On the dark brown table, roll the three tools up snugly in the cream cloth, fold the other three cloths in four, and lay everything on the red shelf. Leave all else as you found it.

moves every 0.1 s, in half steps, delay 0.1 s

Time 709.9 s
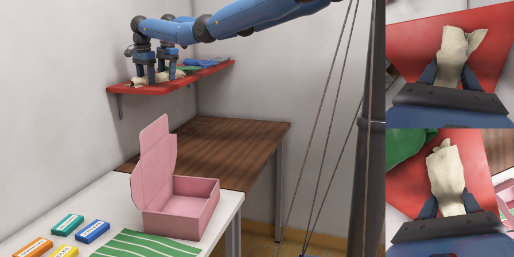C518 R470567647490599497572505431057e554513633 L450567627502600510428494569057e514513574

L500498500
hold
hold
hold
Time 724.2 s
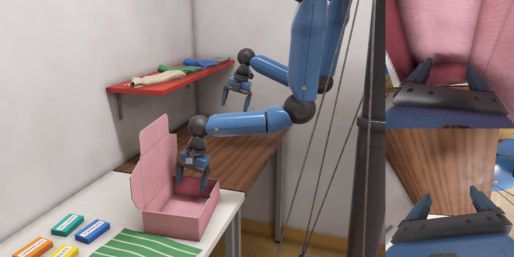C518 R542604644477597510588525459093e628573618 L493646539482598508411481541083e581573523

L509500511
L508500509
L508500509
L509500511
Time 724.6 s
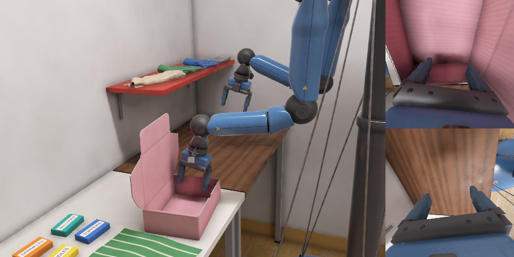C518 R542604644477597510588525459093e628573618 L494646541482598508411480541083e582573523

L510500513
L511498510
L511498510
L509500511
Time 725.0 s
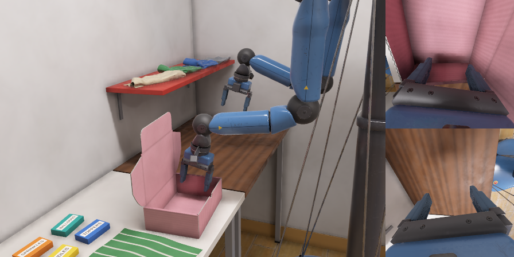C518 R542604644477597510588525459093e628573618 L497646543482598508411480541083e584573522

L509500511
L510500508
L510500508
L509500511
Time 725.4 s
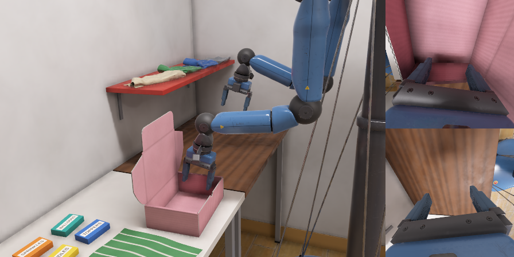C518 R542604644477597510588525459093e628573618 L499646545482598508411480541083e585573522

L509500511
L508500509
L508500509
L509498511
